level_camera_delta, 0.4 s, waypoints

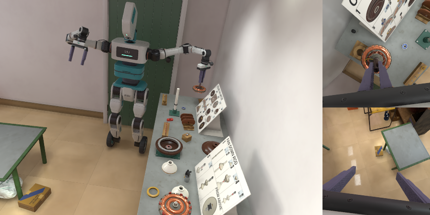R -628 703 1910, -19 91 -36, -87 2 50, 128. L 449 791 1995, 0 100 1, -78 1 -63, 14. Base. Camera 1024, 5 48 87, 99 -11 0

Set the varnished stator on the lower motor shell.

R499500501500500500500 L485492492499500500486 B500500500
